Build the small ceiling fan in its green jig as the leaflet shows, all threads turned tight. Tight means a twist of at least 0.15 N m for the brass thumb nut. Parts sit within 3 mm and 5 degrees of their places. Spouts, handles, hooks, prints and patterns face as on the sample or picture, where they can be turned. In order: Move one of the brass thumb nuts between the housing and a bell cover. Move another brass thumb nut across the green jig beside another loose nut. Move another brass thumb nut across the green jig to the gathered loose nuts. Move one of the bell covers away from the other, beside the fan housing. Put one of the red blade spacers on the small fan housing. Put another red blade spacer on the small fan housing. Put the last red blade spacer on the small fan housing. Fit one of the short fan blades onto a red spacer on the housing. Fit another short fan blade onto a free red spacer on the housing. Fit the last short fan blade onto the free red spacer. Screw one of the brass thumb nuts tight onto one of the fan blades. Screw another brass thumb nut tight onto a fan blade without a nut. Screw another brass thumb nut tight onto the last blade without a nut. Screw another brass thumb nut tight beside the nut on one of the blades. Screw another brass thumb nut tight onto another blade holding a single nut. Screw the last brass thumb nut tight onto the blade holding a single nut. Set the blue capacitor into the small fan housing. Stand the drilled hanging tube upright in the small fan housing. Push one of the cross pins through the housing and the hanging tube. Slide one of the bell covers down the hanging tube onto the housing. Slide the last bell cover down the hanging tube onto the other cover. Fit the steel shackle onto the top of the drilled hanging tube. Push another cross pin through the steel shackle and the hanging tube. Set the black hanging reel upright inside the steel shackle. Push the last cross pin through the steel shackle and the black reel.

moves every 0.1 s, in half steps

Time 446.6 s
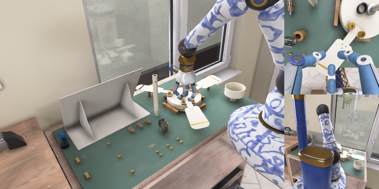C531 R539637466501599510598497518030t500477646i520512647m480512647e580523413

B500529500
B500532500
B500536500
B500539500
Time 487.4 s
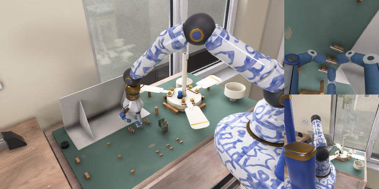C531 R477659451493599510447487584025t500479633i517510633m482510633e539547417

R493518495502488501500t500502498i494497497m505497497
R497520497t500502500i499500500m501500500
R500522500500498500500t500502499i497498498m503498498
R500518500t500500501i503502501m499501501
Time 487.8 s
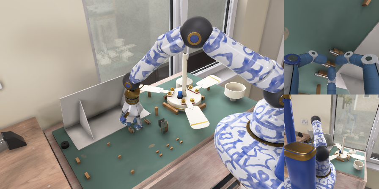C531 R476664450492599511442487581020t500481632i514508632m485509631e537550417

Rt500500501i502501501
Rm498501502
hold
R500500500
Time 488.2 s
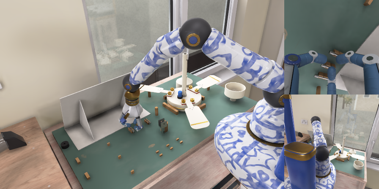C531 R476665450492599510442487581022t500481633i516509632m483510633e537550417

R500510500
R500522500
R500532500
R500538500
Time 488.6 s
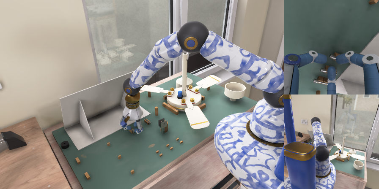C531 R476670450492599510442487581022t500481633i516509632m483510633e535553418

R500534500
R500526500
R500514500
hold
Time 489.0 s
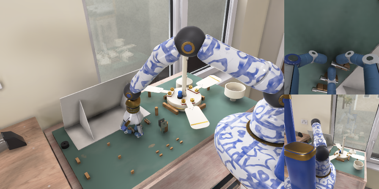C531 R476675450492599510442487581022t500481633i516509632m483510633e533556418

hold
Rt500504500i497498500m504498500
Rt500506500i496497500
Rm505497500
Rt500505500i496498500m505497500
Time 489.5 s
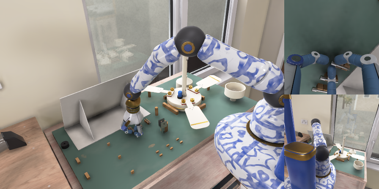C531 R476675450492599510442487581014t500486633i513507633m487508633e533556418

Rt500504500i496498500m505497500
Rt500504500i496498500m505497500
Rt500505500i499500500m501500499
Rt500505500
